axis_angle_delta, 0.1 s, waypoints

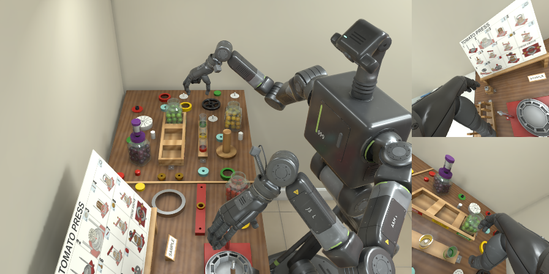R 284 -640 184, 1 0 -100, 91 -42 1, 64, tips 15 7 124, 23 86 125, 6 86 125, -10 41 65, -22 39 59. L 493 224 345, 0 0 -100, -100 0 0, 96, tips 15 12 123, 21 -106 124, 4 -106 125, -13 -107 122, -28 -104 102. Base. Camera 793 828 1191, -27 -73 -63, -94 35 0

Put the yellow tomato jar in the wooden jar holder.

right position: -9.5 4.0 -0.7; rotation: 0.15 0.30 -0.94 1.6; gripper: 6.5; thumb: 0.0 -0.1 0.0; index: 0.0 0.1 0.0; middle: -0.1 0.0 0.0; ring: 0.0 0.0 0.0; little: 0.0 0.0 0.0
left position: 0.0 0.0 0.0
base: 0.0 0.1 0.0
